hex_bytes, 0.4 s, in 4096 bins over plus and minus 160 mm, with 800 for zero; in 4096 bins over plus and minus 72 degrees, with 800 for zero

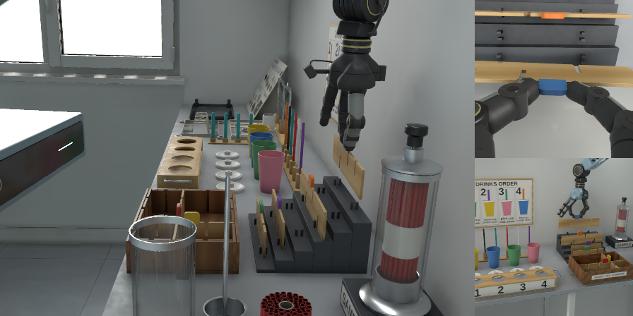R 241 244 1035, 0 100 4, -1 -4 100, 26, tips 0 -27 175, 30 114 166, 0 22 177, -30 111 168. Camera 1323, 1 28 96, 100 -3 0

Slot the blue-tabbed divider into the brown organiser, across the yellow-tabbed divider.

A407AA76A7FC7EAB05EDC80080080080078384B800800800800785849
